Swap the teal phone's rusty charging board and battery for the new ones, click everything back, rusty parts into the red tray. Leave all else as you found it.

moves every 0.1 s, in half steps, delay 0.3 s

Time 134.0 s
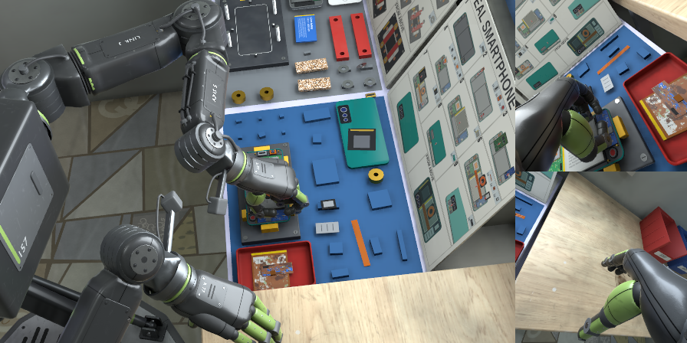C552 R464774391500600499598500480096t515488623i521606624m504606625r487607622l472604602e399756336 L479812464505600500400505494003t517466605i518440608m506457574r490460566l479461560e445768537

L498518498t501502503
L496522498i500499500
L496522498t502503503
hold
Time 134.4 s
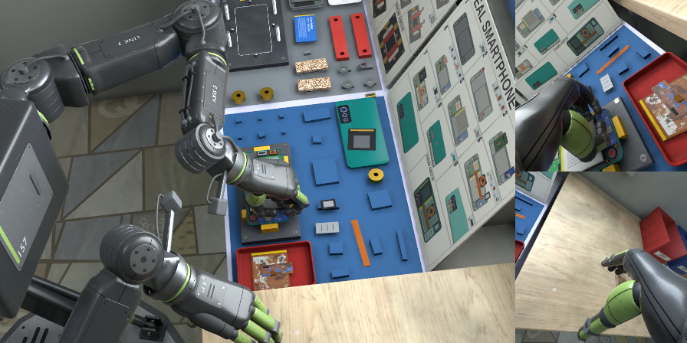C552 R464774392500600499598500480096t515488623i521606624m504606625r487607622l472604602e399756336 L479813464506600500400506493002t516465605i518440608m506457574r490460566l479461560e445768538

Lt503504504
Lt503504505i500499502
hold
L496512498t503513505i498491502
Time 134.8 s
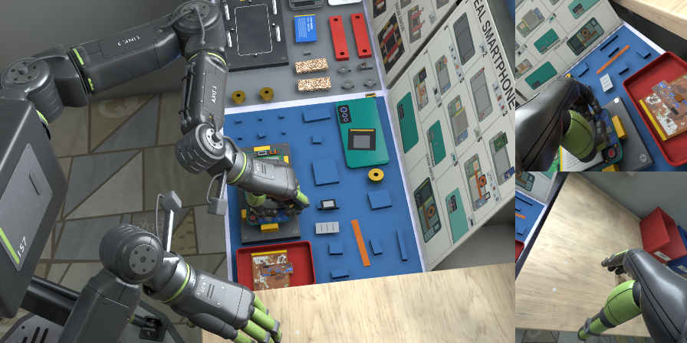C552 R464774392500600499598500480096t515488623i521606624m504606625r487607622l472604602e399757336 L479813464506600499400506494001t516465604i518440607m506457574r490460566l479461560e445769538

L496494496t504515505i498489501
L496482496t504516505i498489501
L494476494t503513503i499497500e496484508
L504476496t502506501i500502500
L524480507500500500500t498496498
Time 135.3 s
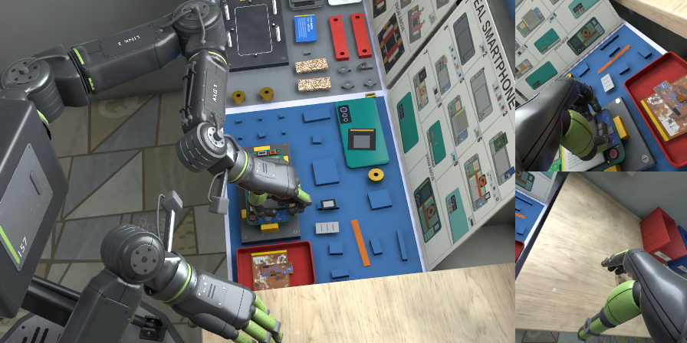C552 R464775392499600499598500480096t515488623i521606624m504606625r487607622l472604602e399757336 L479813464505600500400505493011t517470607i517433608m506457574r490460566l479461560e445768538

L547490518500500504500t497492497i500503499
L565494527500500504500
L569504527500500504500
L563518525500500504500
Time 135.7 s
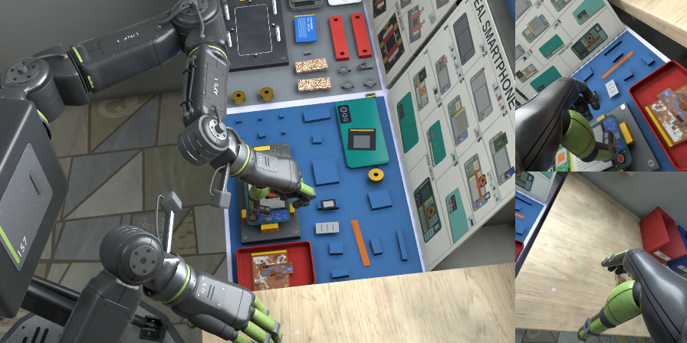C552 R464774391500600499598500480096t515488623i521606624m504606625r487607622l472604602e398756336 L482808464505600500400505494022t519481609i517431608m506457574r490460566l479461560e445765538

L547526518
L524530509498500500500
L508524502
L500510498500500500500
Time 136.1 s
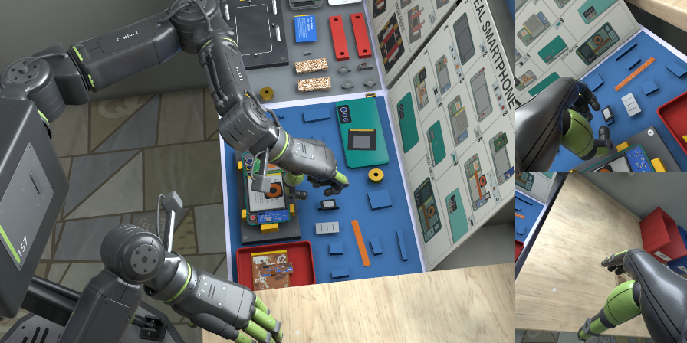C552 R464774391500600499598500480096t515488623i521606624m504606625r487607622l472604602e399756336 L496809470500600500400500494015t517474607i517432607m506457574r490460566l479461560e444767540

hold
hold
hold
L498506498500498500500
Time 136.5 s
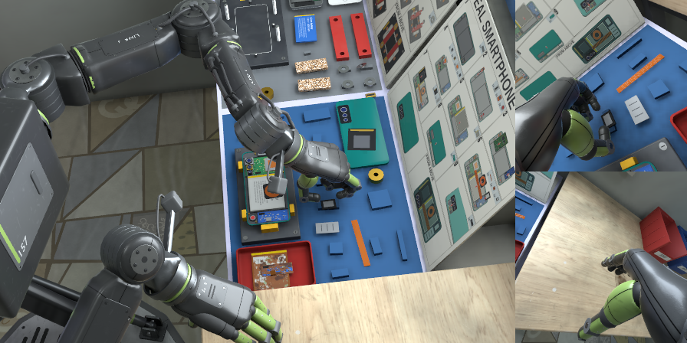C552 R464774391500600499598500480096t515488623i521606624m504606625r487607622l472604602e399756336 L500814472500600500400500494015t517474607i517432607m506457574r490460566l479461560e444769540

L496514498
L496516498e496502508
L498512500
L498506498
L498502498
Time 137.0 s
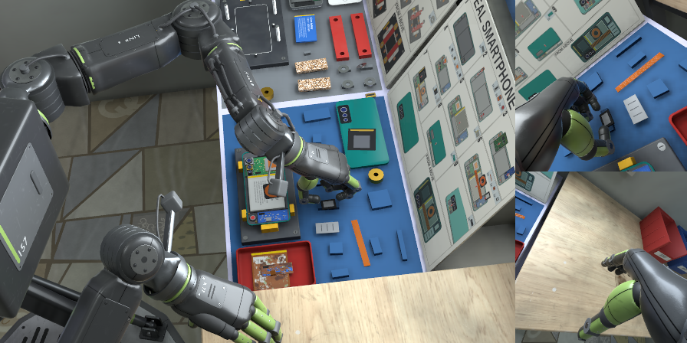C552 R464774391500600499598500480096t515488623i521606624m504606625r487607622l472604602e399756336 L500816472499600500400499493015t517474607i517432607m506457574r490460566l479461560e444770540

hold
hold
Lt500498499i500505500
hold
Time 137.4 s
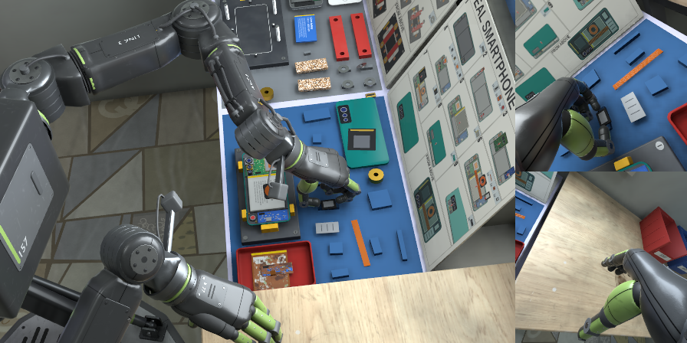C552 R464774391500600499598500480096t515488623i521606624m504606625r487607622l472604602e399756336 L500818472499600500400499493015t517474607i517432607m506457574r490460566l479461560e444770540

Lt500498500i500505500
Lt500501500i500501500
Lt500498499i500502499m500500499r500500499l500500499
Lt501495498i501505497m500500497r500500497l500500497
Lm500500497l501500497
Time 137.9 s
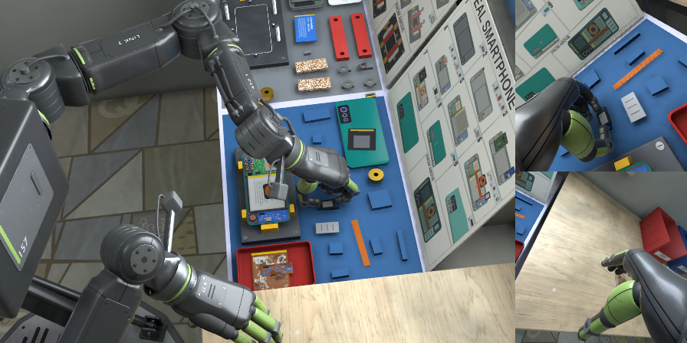C552 R464774391500600499598500480096t515488623i521606624m504606625r487607622l472604602e399756336 L500817472500600500400499493012t517473607i518436608m506457574r490460566l479461560e444770540

Lt500494498i501507497m500500497r500500497
L498498498m500500497r500500497l501499497
L498496498m500500497
L498494498m500500497r500500497l500500498
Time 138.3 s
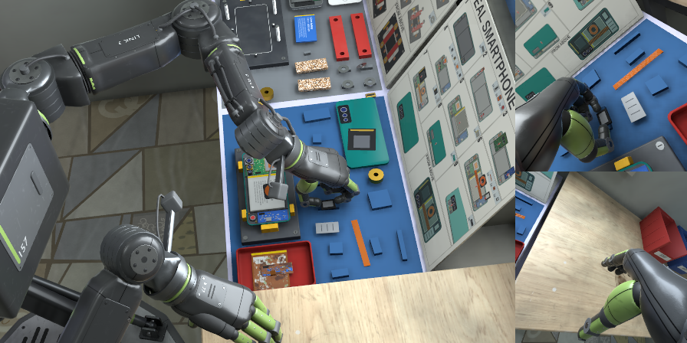C552 R464774391500600499598500480096t515488623i521606624m504606625r487607622l472604602e399756336 L500817472499600500400499493011t517472607i518436608m506457571r490460563l479461557e444770540

L498490498m500500497r500499497l500500498
L498486498
L498482498m500500497r500499498l500499498
L496484498
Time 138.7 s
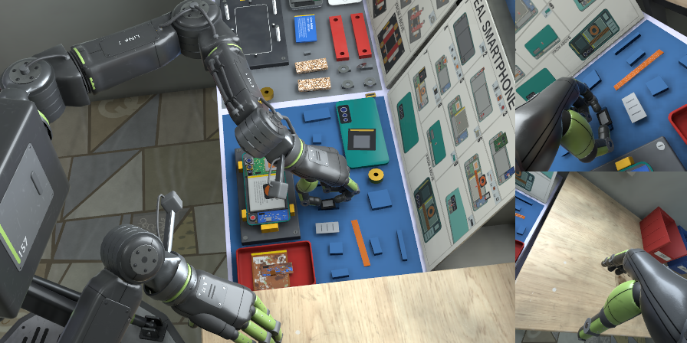C552 R464774391500600499598500480096t515488623i521606624m504606625r487607622l472604602e399757336 L500817472499600500400499493011t517472607i518436608m506457567r490460560l479460554e444769540

hold
Lm500499499r499499499l500499499
hold
hold
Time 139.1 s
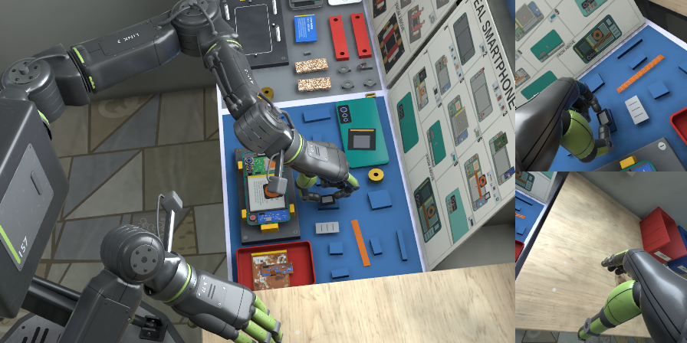C552 R464774391500600499598500480096t515488623i521606624m504606625r487607622l472604602e399756336 L500813472500600500400500493011t517472607i518436608m506457564r490459557l479460552e444768540

L492482496
L482466493500498500500
L455468484
L431480475
L423494473
L427504473500498500500e500498500
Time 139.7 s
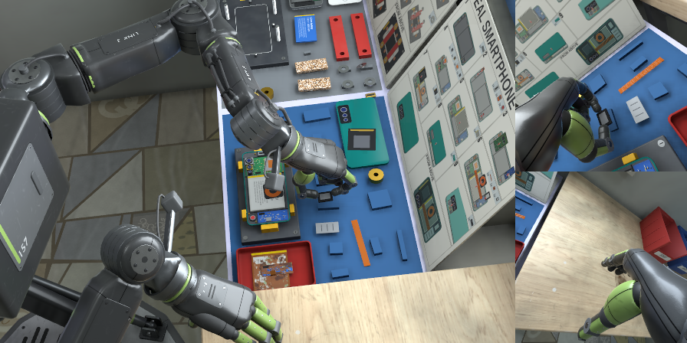C552 R464774391499600499598500480096t515488623i521606624m504606625r487607622l472604602e399756336 L498810471500600500400499492012t517472607i518436608m506456563r490458556l478459551e444766540

L445514478
L465516486
L482510493
hold
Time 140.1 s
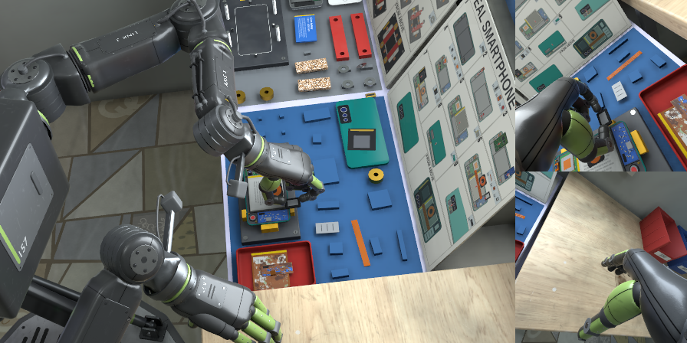C552 R464774391500600499598500480096t515488623i521606624m504606625r487607622l472604602e399757336 L483808466500600499400500492012t517472607i518436608m506456563r490458556l478459551e445765539

hold
hold
L498504498t500494497i501507498m500499499r500499499
L498508498
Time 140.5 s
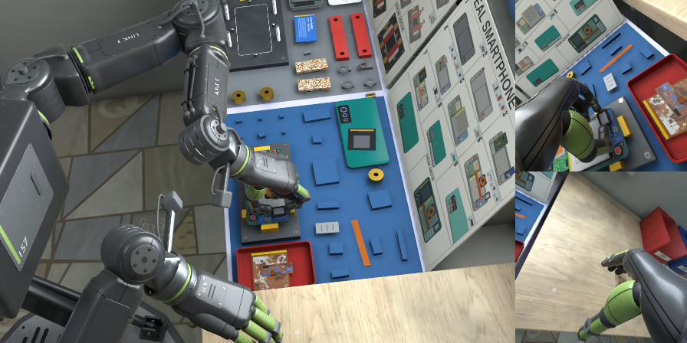C552 R464774391500600499598500480096t515488623i521606624m504606625r487607622l472604602e399757336 L478810465500600499400500491012t517472607i518436608m506456563r490458556l478459551e445766538

L498508498
L498508498
hold
hold
hold
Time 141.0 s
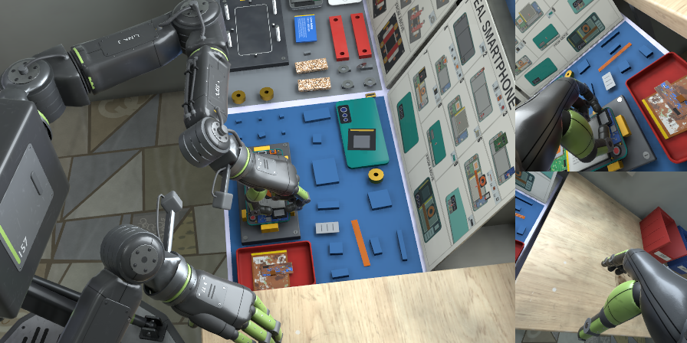C552 R464774391500600499598500480096t515488623i521606624m504606625r487607622l472604602e399757336 L478811465500600499400500491012t517472607i517436609m506455562r490457556l478459551e445767538

Lt500497498i500504498
Lt500501500i500501500
Lt500502500i500498500
Lt500503500i500497500
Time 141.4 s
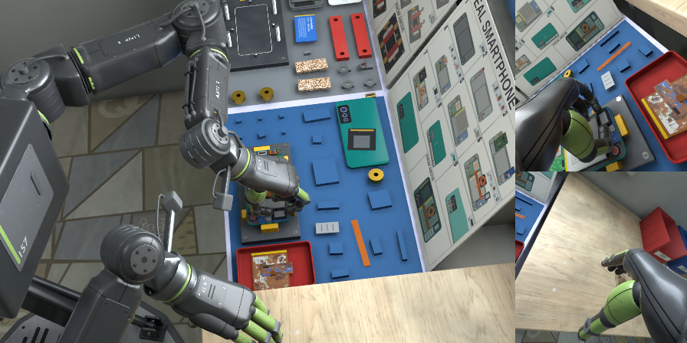C552 R464774391500600499598500480096t515488623i521606624m504606625r487607622l472604602e399757336 L478812465500600499400500491012t517472607i517436609m506455562r490457556l478459551e445767538

Lt500502500
Lt500500499i500498500m500501505r500502504l500500503
Li500499499m500502507r500501504l500501503
L498498498t500499500m500501508r500502507l501502506
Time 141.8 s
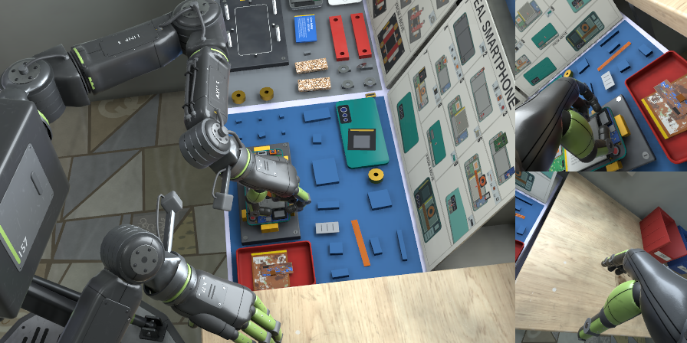C552 R464774391500600499598500480096t515488623i521606624m504606625r487607622l472604602e399757336 L478812465500600499400500491015t517474607i517434609m506455562r490457556l478459551e445767538

L498494498m500500506r500501505
L498486498m500500504r500500503l500500503
L508486496502500496500m500500503r500500502l500500502
L526494493502500492500r500500502
